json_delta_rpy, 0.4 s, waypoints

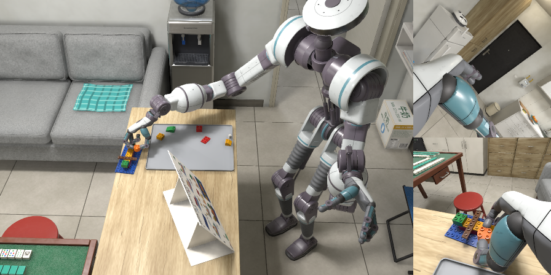R 775 -441 58, 28 45 -85, 83 -56 -2, 13, tips 24 36 133, 26 83 135, 9 56 79. L 542 621 524, 96 22 -16, 22 -98 0, 119, tips 21 14 152, 30 -130 154, 6 -130 154. Base. Camera 1315 1076 1616, -39 -62 -68, -85 53 0

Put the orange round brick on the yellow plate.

{"right": {"position": {"x": 38.0, "y": -15.3, "z": -9.8}, "rotation": {"roll": -0.6, "pitch": -0.2, "yaw": -4.8}, "grip": 0.00, "thumb": {"thumb_x": 0.8, "thumb_y": 8.6, "thumb_z": -3.3}, "index": {"index_x": 1.3, "index_y": -7.5, "index_z": -2.6}, "middle": {"middle_x": 0.0, "middle_y": 0.1, "middle_z": 0.0}}, "left": {"position": {"x": 0.0, "y": -0.1, "z": 0.3}, "rotation": {"roll": 0.0, "pitch": 0.0, "yaw": -0.1}, "thumb": {"thumb_x": 0.0, "thumb_y": -0.1, "thumb_z": 0.0}, "index": {"index_x": 0.0, "index_y": 0.1, "index_z": 0.0}, "middle": {"middle_x": 0.0, "middle_y": 0.1, "middle_z": 0.0}}, "base": {"forward": -0.1, "left": 0.0, "turn_left": 0.0}}
